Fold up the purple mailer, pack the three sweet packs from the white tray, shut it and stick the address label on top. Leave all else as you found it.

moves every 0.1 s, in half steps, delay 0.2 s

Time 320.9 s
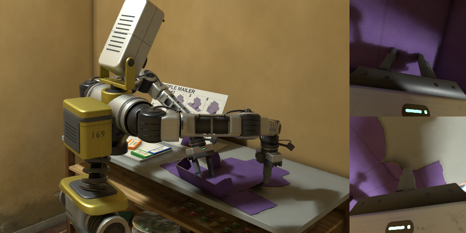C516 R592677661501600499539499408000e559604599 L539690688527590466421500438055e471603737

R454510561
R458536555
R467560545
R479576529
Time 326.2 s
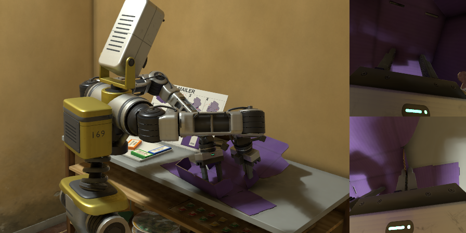C516 R576678664532592524561500421003e560601583 L545691674521594472421500439061e483602724

R459550471 L500520506
R473542483496496506507 L500484506
L496444512506498504500
R496514498 L489424522514498510500e492434498
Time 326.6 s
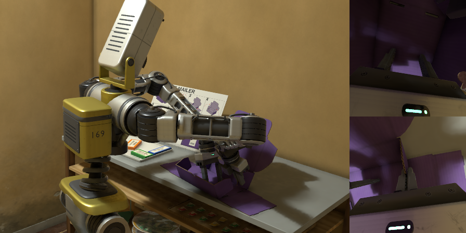C516 R569684658539587530561500421003e560605578 L545690674521594473421500439061e483601725

L477434535521500519500e496434488
L471444543525502523500
L467448547525502525512
L458460557519502521500
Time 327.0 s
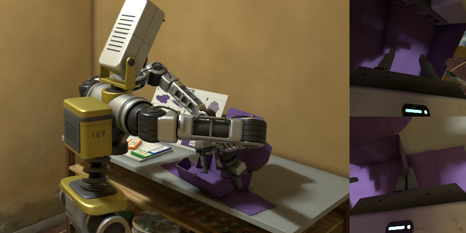C516 R568685658538587530562500421003e560605578 L541676680512598484421500439061e482587723

L448474566514502514521
L442494570508500508500
L448508562
L469508537
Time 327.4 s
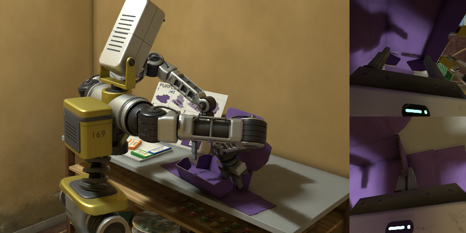C516 R568685658538587530562500421003e560605578 L531668693499600498420498439091e475580728

L490504512
hold
hold
hold
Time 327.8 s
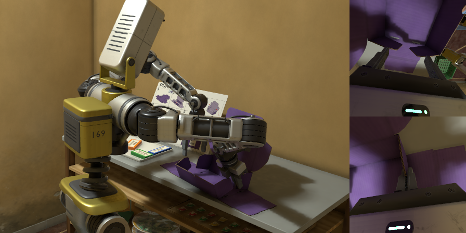C516 R568685658538587530562500421003e560605578 L525669700498600498421497439091e471580732

R498510500498500504490 L504512502500504498513
L506522502502506498510
L504524502502504500500
R498510500498498502511 L502520500500502500484
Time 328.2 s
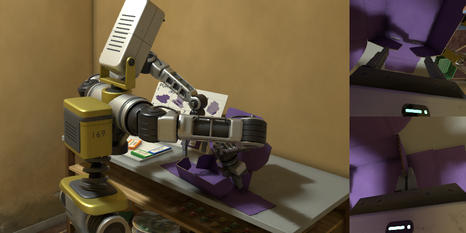C516 R568685658538588530561500421002e560605578 L526671700499600499419498441104e472581732

L502522500
R500508502498500502515 L500522500500500500486
L500526500
R498494498498500502500 L500524500500500500489e508506494
